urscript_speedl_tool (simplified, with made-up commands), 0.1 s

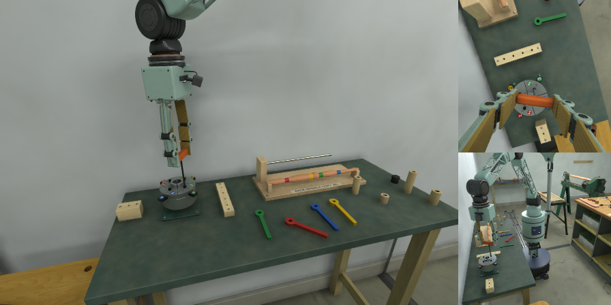R -156 255 594, 0 100 0, -23 0 -97, 73. Base. Camera 1325, -2 40 92, 100 4 0

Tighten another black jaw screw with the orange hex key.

speedl(in_tool([-0.001, 0.000, -0.007, -0.01, 0.00, -1.36]), a=5)
rq_move(163)
set_base([0.000, 0.000, 0.00])
